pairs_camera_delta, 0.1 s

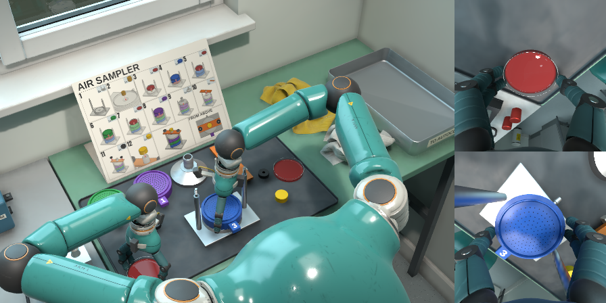R -14 149 1522, -9 70 71, 17 -69 71, 114, tips 0 -66 146, 12 65 147, -12 65 147. L -203 291 1423, -6 80 60, 87 33 -36, 81, tips 0 51 145, 12 -48 146, -12 -47 146. Base. Camera 1222, -1 -72 -70

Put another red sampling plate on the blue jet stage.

R: position x=+0 y=-18 z=-16 grip=+1 index index_x=+0 index_y=+0 index_z=+0 middle middle_x=+0 middle_y=+0 middle_z=+0 | L: position x=+0 y=-18 z=-17 grip=-15 thumb thumb_x=+0 thumb_y=-12 thumb_z=+0 index index_x=+0 index_y=+10 index_z=+0 middle middle_x=+0 middle_y=+9 middle_z=+0
